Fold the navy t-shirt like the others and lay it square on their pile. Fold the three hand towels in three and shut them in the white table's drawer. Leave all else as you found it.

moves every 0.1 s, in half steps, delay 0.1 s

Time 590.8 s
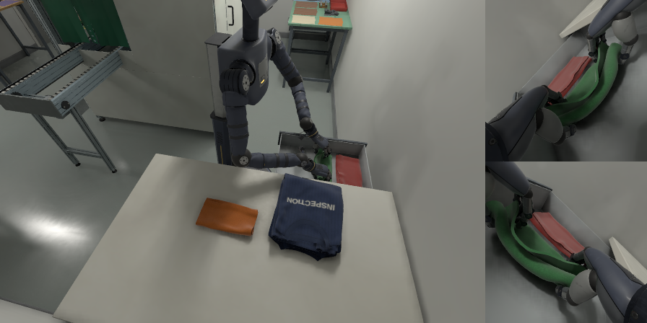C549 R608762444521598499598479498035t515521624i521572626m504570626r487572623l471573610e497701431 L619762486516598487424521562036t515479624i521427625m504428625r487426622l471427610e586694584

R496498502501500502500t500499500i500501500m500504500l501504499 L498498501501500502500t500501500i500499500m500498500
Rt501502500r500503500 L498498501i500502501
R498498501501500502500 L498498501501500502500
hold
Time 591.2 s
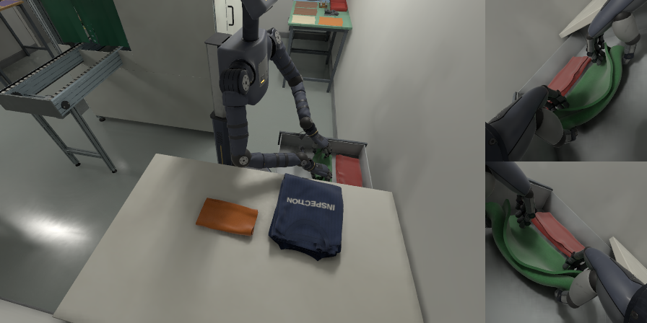C549 R607762444520598500598480498043t515518624i521576625m504576625r488576622l473578609e497701430 L618762486515598487424520562043t515483624i521424625m504424625r488425621l472422609e586693584

hold
hold
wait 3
R488496503499500507500 L487496506505500506500
R476494506499500513500e494492483 L478494510509500511500
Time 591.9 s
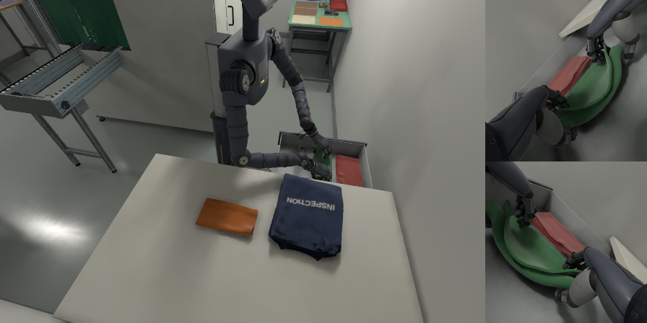C549 R607762444519598500598481498042t515518624i521575625m504576625r488576622l473578609e497701430 L618762486515598488424519562043t515482624i521424625m504425625r488425621l472422609e586693584

R470494507501500517500 L474494511510500513500
R472494506501500517500 L474494510510500513500
R473494508500500515500 L473494508509500511500
R473496508500500511500 L473496508509500509500
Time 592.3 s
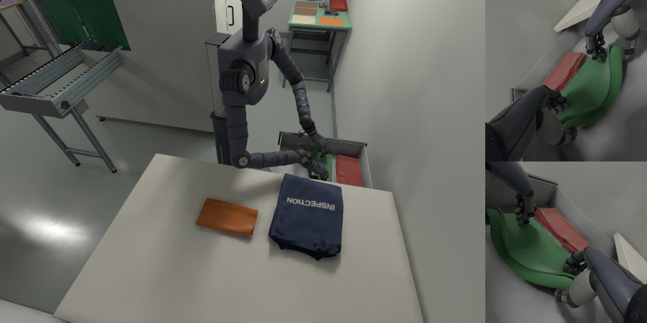C549 R601760445508600500600492498042t515518624i521575625m504576625r488576622l473578609e496699427 L613760489506600495423508563043t515482624i521424625m504425625r488425621l472422609e588692585

R472498506500500511500 L473498508508500508500
R472498506500500511500 L472498506508502508500
R473498508501500513500 L472498506507502510500
R474498510500500511500 L474498505506500508500
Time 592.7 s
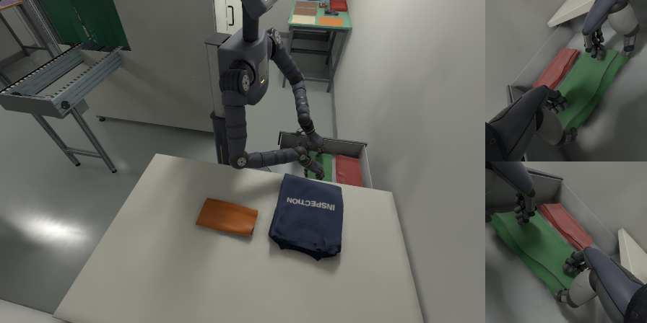C549 R595760447500600500600500497042t515518624i521575625m504576625r488576622l473578609e494699426 L606760490500600500423500563043t515482624i521424625m504425625r488425621l472422609e588692585

R473498508499500507500 L472498506504500505500
R470498507 L470498507e497502503
R470498507 L470496507e496500506
R471498509 L473496508
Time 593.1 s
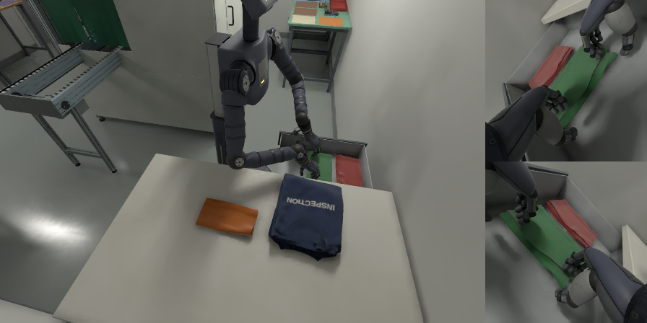C549 R589759448495600500600505497042t515518624i521575625m504576625r488576622l473578609e491698425 L600759492496600503423495564043t515482624i521424625m504425625r488425621l472422609e587692585

R476496506 L475498507
R478496505 L479498507
R482492504 L482492504
R485490505501500497500 L484488503497500499500
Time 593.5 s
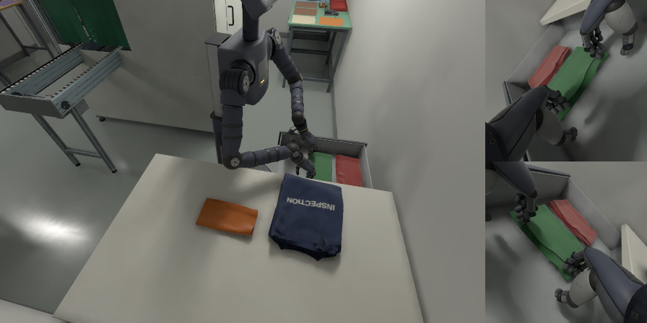C549 R584759450495600500600505497042t515518624i521575625m504576625r488576622l473578609e486698425 L595759493496600503423495564043t515482624i521424625m504425625r488425621l472422609e586693587

R488482503500498496500 L486484504497500497500
R488478503500498496500 L489478505
R490472502 L490472502499500498500
R492470501501500497500 L492470501498500496500
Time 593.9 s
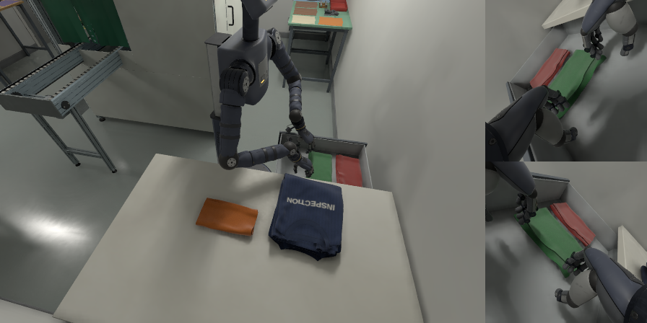C549 R581755451497600500600503498042t515518624i521575625m504576625r488576622l473578609e483697423 L592755494498600502423497564043t515482624i521424625m504425625r488425621l472422609e585693589

R494466501500500496500 L494466501
R495466502 L496466502498500496500
R498478501 L498476501e508494503
R500492500 Le507496501
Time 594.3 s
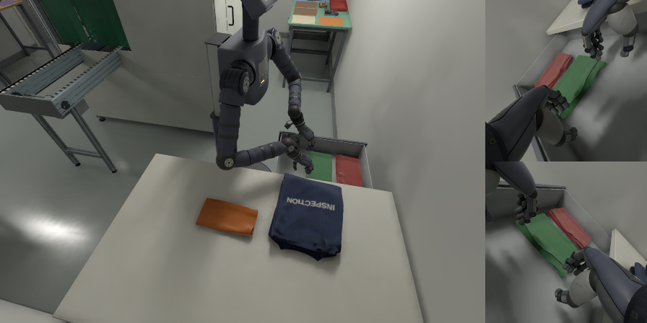C549 R579748451500600500600500498042t515518624i521575625m504576625r488576622l473578609e480695422 L591748494500600500423500564043t515482624i521424625m504425625r488425621l472422609e585692590

hold
hold
R503464501t500496500i500504500m500504500r500504500l500504500 L502464499t500504500i500495500m500495500r500495500l501496500
R507428501t500487500i500513500m500512500r500513500l500513500 L505430498t500513500i500487500m500487500r500486500l501490500
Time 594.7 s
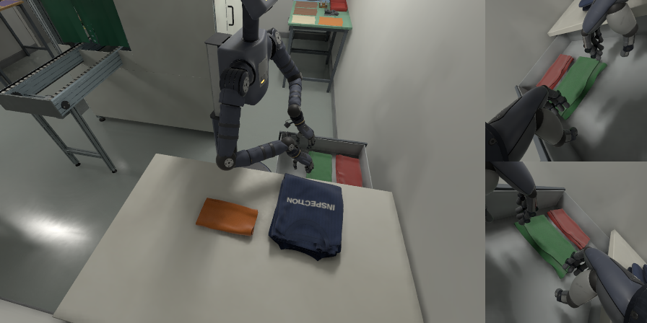C549 R579747451500600500600500498042t515518624i521575625m504576625r488576622l473578609e480695421 L591747494500600500423500564043t515482624i521424625m504425625r488425621l472422609e586692590

R512414501t500480500i500520500m500519500r500517500l500517497 L512416497t500520500i500480500m500480500r500483501l501485498e528478494
R516420502t500483500i500516500m500516500r500516500l500513497 L514420498r500485500l500489498e531478491
R522426499l500506497 L520424496t500509500r500491500e530478489
R523430498500502500500 L524430494l500497499e527478488
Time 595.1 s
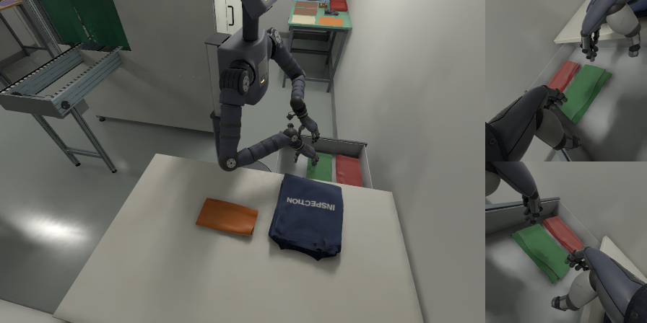C549 R581731451500600500600500498079t515500625i521594626m504594626r488593622l473594608e484693418 L593731494501600500423500564080t515500624i521405626m504406625r488407622l473407608e591688589

R527434497499506498500 L530434493498502501500l500497499e529474491
R533436496500512496500l500499501 L538436492497506499500l500497499
R541440495500516496500 L551440491497508497500
R549442491498516496500l500499500 L563442489497508497500
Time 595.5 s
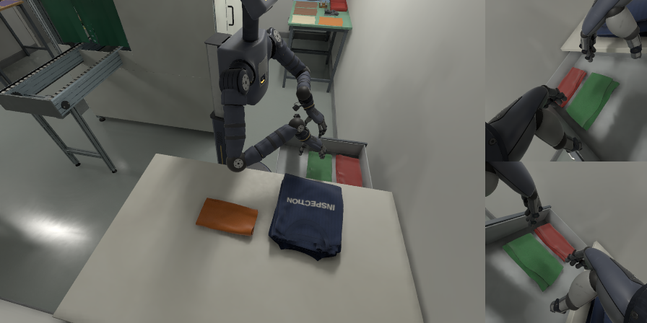C549 R587717450502600500600498493085t515496624i521596626m504596625r488597622l472597606e494693417 L599717492501600499424501565085t515503624i521404625m504404625r488403622l472403606e597683587

R558446487498514496500l500501500 L576446488497508497500
R566448486500514496500 L586448486498508495500
R570452486499516494500 L595452482496508495500
R569458487498514495500 L593458483497508497500e529460496
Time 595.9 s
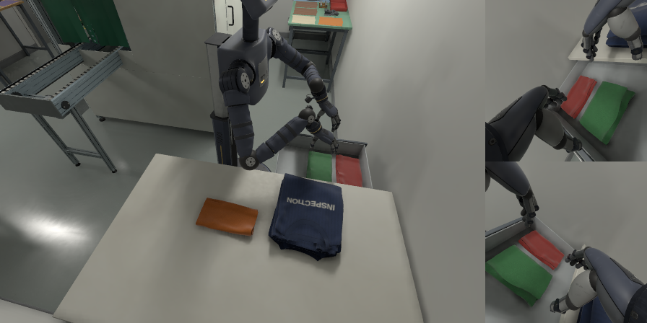C549 R599705448504600499598496482085t515496624i521596626m504596625r488597622l472597606e508693420 L615705490504600497428505570085t515503624i521403625m504404625r488403622l472402606e603675587

R544474491498508496500 L561474490
L523490497
R499498498500502500500
L496498500499500498500
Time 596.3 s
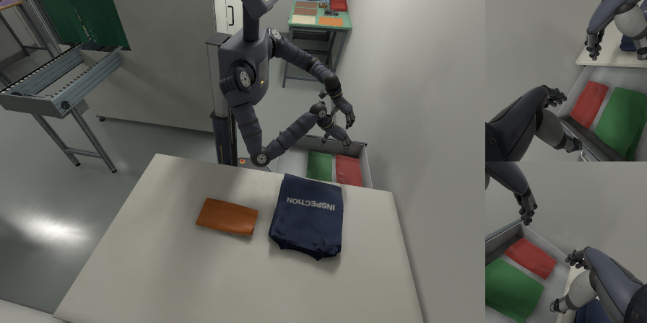C549 R609700446507600498597493476085t515496624i521596626m504596625r488597622l472597606e518691422 L628700487504600496431506572085t515503624i521403625m504404625r488403622l472402606e607670586

hold
hold
hold
R500502500
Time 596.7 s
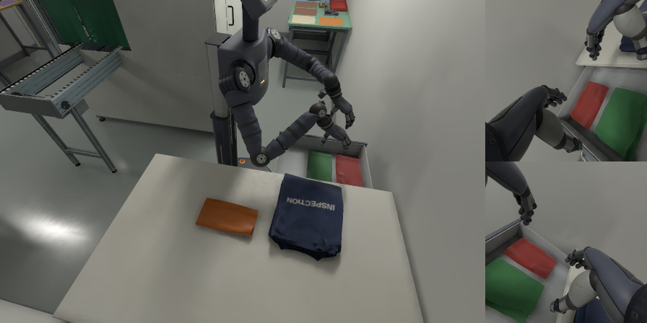C549 R609699446507600498597493475085t515496624i521596626m504596625r488597622l472597606e518691422 L628699487505600495431507572085t515503624i521403625m504404625r488403622l472402606e607670587

L501502502
hold
R501500502
L500500500
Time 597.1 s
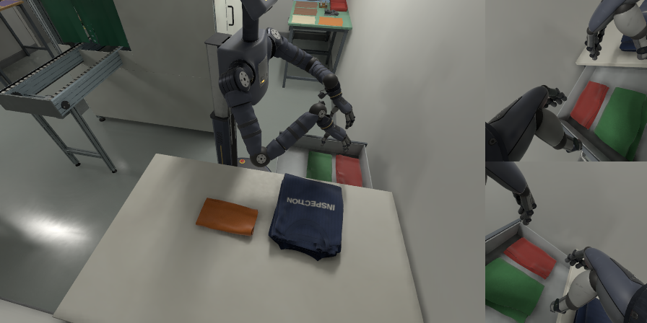C549 R609700446507600498597493475085t515496624i521596626m504596625r488597622l472597606e518691422 L628700487505600495431507572085t515503624i521403625m504404625r488403622l472402606e607670587

hold
B499500498
B498500492
B496500484
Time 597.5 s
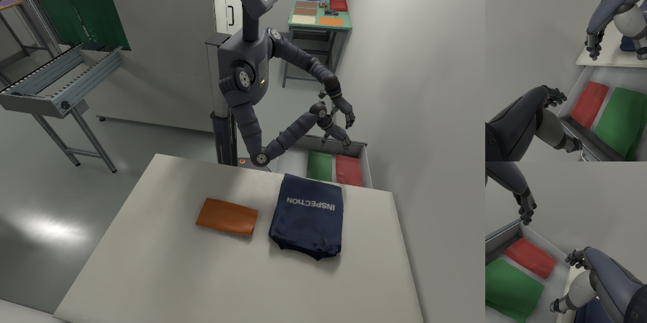C549 R609700446507600498597493475085t515496624i521596626m504596625r488597622l472597606e518691422 L628700487505600495431507572085t515503624i521403625m504404625r488403622l472402606e607670587

B493500475
R496500497 B490500466
L496498497 B488500458
B486501450
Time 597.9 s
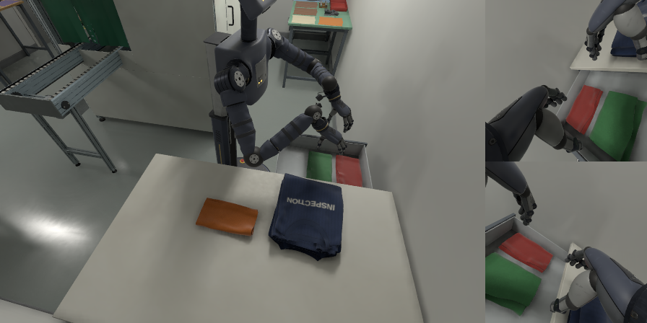C549 R601700440506600498595493469085t515496624i521596626m504596625r488597622l472597606e509691422 L623700480504600495436507577085t515503624i521403625m504404625r488403622l472402606e609670581

B484501443
B482501438
R497498499 B480501433
B479501427
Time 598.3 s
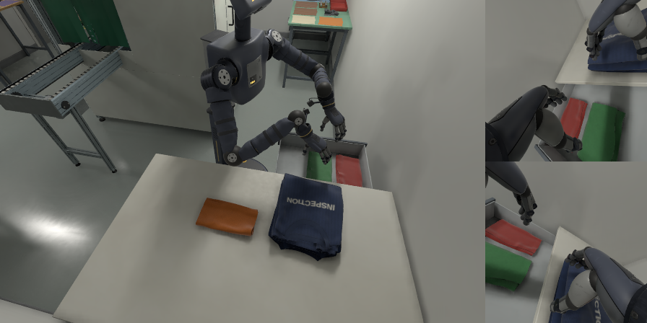C549 R580700427506600497588493454085t515496624i521596626m504596625r488597622l472597606e486691425 L607700463504600494449507586085t515503624i521403625m504404625r488403622l472402606e610670565

L497498500 B478502423
B477502420
B476502418
R499500502 B476502417
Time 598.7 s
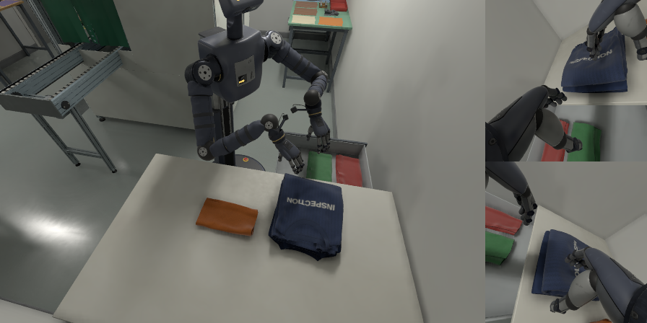C549 R547700416505600496576493435085t515496624i521596626m504596625r488597622l472597606e455691435 L582700445502600494470507595085t515503624i521403625m504404625r488403622l472402606e608670543

B476502416
B476502417
L500500500 B476502418
B477502420
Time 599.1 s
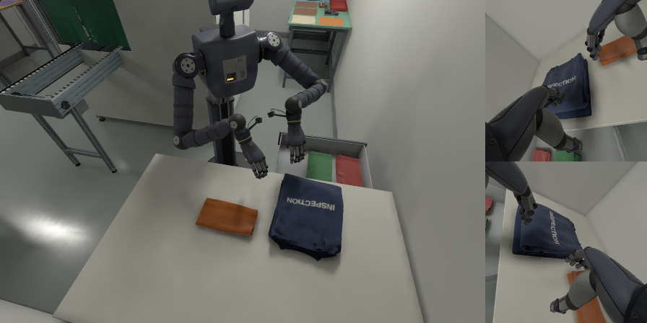C549 R510700413504600494557493418085t515496624i521596626m504596625r488597622l472597606e425691454 L551700432501600493494507600085t515503624i521403625m504404625r488403622l472402606e600670521

B478502423
B479502427
B480502432
B482501438
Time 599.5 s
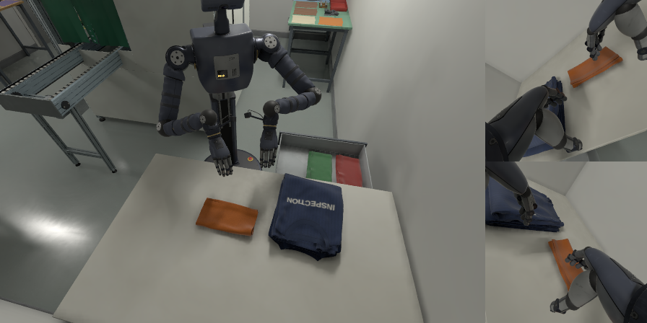C549 R475700419503600494537493407085t515496624i521596626m504596625r488597622l472597606e402691478 L519700428499600493518507598085t515503624i521403625m504404625r488403622l472402606e588670503

L502500500 B484501445
L504500500 B486501451
R502500498 B488501458
B491501466
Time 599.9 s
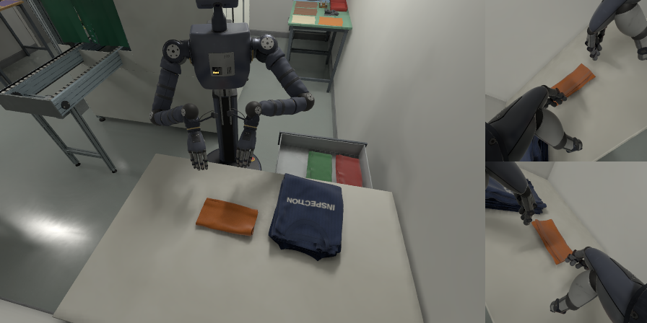C549 R451700428502600493521493402085t515496624i521596626m504596625r488597622l472597606e390691499 L497700429498600493534507594085t515503624i521403625m504404625r488403622l472402606e577670492

R504500500 B493501474
B495501482
R504500498 L504500500 B497501491
L504500500
